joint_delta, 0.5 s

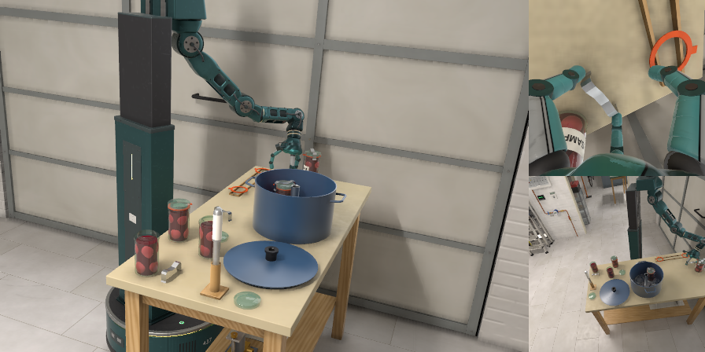R joints 22 38 46 -32 -99 -84, 479 -202 32, -9 19 -98, 55 83 11, 99, tips 0 -58 152, 50 29 152, -51 29 153. Torso joints 699. Base. Camera -1260 -1636 793, 70 63 -33, 68 -73 7

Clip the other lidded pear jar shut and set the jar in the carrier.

R497502495493502500469t500513499i486492499m514492499 B500500500
